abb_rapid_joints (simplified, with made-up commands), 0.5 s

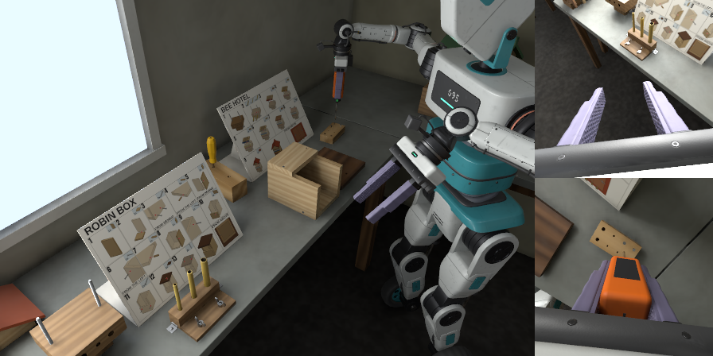R joints 102 112 -93 110 -92 100 19, 247 -566 195, 0 0 -100, -36 -93 0, 42. L joints 128 68 -109 127 -108 72 62, 516 280 354, 70 0 -71, 0 -100 0, 59. Torso joints 403. Base. Camera 890 928 985, -18 -77 -61, -97 23 -1
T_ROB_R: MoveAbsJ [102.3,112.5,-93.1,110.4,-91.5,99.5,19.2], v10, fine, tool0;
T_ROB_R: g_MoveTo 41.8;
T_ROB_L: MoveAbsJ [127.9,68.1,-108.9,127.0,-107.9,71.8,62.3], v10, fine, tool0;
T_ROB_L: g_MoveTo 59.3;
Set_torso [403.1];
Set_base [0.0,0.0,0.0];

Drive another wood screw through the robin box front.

T_ROB_R: MoveAbsJ [101.5,110.9,-96.0,108.5,-92.4,95.8,19.1], v50, fine, tool0;
T_ROB_R: g_MoveTo 32.0;
T_ROB_L: MoveAbsJ [127.9,68.2,-108.9,127.1,-108.0,71.8,62.3], v10, fine, tool0;
Set_torso [404.6];
